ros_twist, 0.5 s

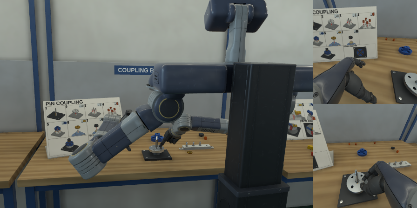R 513 95 74, 30 48 -82, 86 -51 2, 0, tips 15 37 124, 16 57 126, 6 44 64, -10 41 58, -22 41 52. L 515 298 77, 24 -49 -84, -90 -44 0, 96, tips 15 9 124, 24 -103 125, 7 -103 126, -10 -40 66, -21 -39 59. Base. Camera -728 451 548, 95 -24 -20, -24 -97 3

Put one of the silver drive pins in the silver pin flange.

right_twist: {linear: {x: 0.000, y: 0.000, z: -0.007}, angular: {x: 0.00, y: 0.00, z: 0.00}}
right_gripper: {position: 0.007}
right_thumb: {thumb_x: -0.002, thumb_y: -0.021, thumb_z: 0.002}
right_index: {index_x: -0.004, index_y: 0.021, index_z: 0.003}
right_middle: {middle_x: 0.000, middle_y: 0.000, middle_z: 0.004}
right_ring: {ring_x: 0.000, ring_y: 0.000, ring_z: 0.004}
right_little: {little_x: -0.001, little_y: 0.001, little_z: 0.004}
left_twist: {linear: {x: 0.000, y: 0.000, z: 0.000}, angular: {x: 0.00, y: 0.00, z: 0.00}}
left_gripper: {position: 0.096}
left_thumb: {thumb_x: 0.000, thumb_y: 0.000, thumb_z: 0.000}
left_index: {index_x: 0.000, index_y: 0.000, index_z: 0.000}
left_middle: {middle_x: 0.000, middle_y: 0.000, middle_z: 0.000}
left_ring: {ring_x: 0.000, ring_y: 0.000, ring_z: 0.000}
left_little: {little_x: 0.000, little_y: 0.000, little_z: 0.000}
cmd_vel: {linear: {x: 0.000, y: 0.000}, angular: {z: 0.000}}
